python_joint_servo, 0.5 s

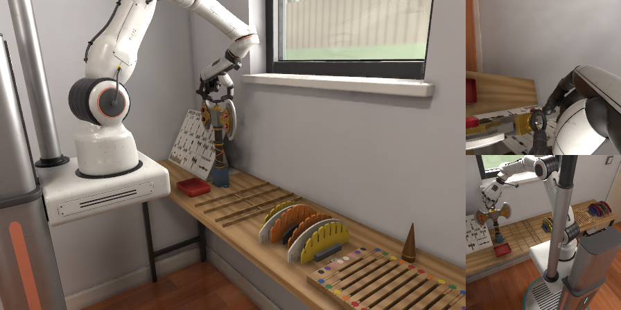R joints -15 27 89 -107 -87 59, 587 308 365, 27 31 -91, -70 71 3, 17, tips 24 39 155, 24 93 157, 9 63 94, -14 59 84, -31 58 76. Torso joints 584. Base. Camera -131 -900 555, 52 80 -29, 83 -55 -4
arm.servo_j([-0.255, 0.469, 1.553, -1.871, -1.523, 1.036])
arm.gripper.move(0.017)
arm.move_thumb(0.024, 0.039, 0.155)
arm.move_index(0.024, 0.093, 0.157)
arm.move_middle(0.009, 0.063, 0.094)
arm.move_ring(-0.014, 0.059, 0.084)
arm.move_little(-0.031, 0.058, 0.076)
torso.move(0.584)
base.move(0.000, 0.000, 0.000)

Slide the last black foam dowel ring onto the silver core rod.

arm.servo_j([-0.255, 0.492, 1.571, -1.877, -1.490, 0.994])
arm.gripper.move(0.002)
arm.move_thumb(0.025, 0.042, 0.154)
arm.move_index(0.024, 0.090, 0.155)
arm.move_middle(0.009, 0.063, 0.095)
arm.move_little(-0.030, 0.057, 0.077)
